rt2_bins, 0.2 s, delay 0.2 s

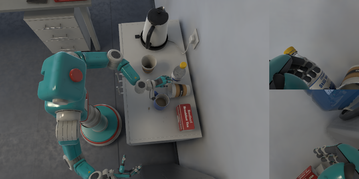R 295 -294 237, 59 80 11, 81 -58 -10, 63, tips 10 -8 81, 14 69 82, 3 70 83, -8 70 80, -19 69 68. L 519 63 124, 71 3 -70, -67 -28 -69, 24, tips 10 -14 82, 14 -48 83, 3 -48 82, -9 -48 80, -18 -50 72. Camera 307 -246 1018, 3 31 -95, 100 -9 0

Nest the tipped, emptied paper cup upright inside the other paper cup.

0 128 128 128 128 128 128 0 128 128 128 128 128 128 128 128 128 128 128 128 128 128 128 129 128 125 126 130 129 157 128 128 128 128 128 128 128 128 128 128 128 128 128 128 128
